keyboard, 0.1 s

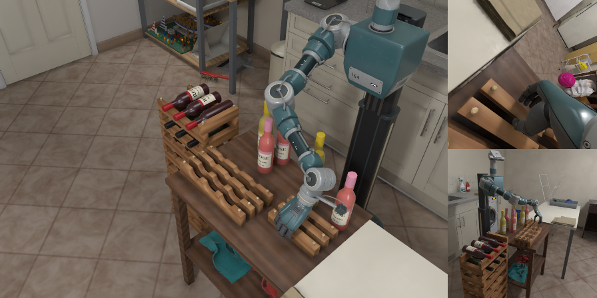R 217 1095 830, 5 95 32, -73 25 -64, 37, tips 15 21 124, 21 73 125, 4 73 125, -13 73 122, -28 75 109. Base. Camera 1146, -1 67 74, 100 1 0

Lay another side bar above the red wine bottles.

> a1 f4 x1
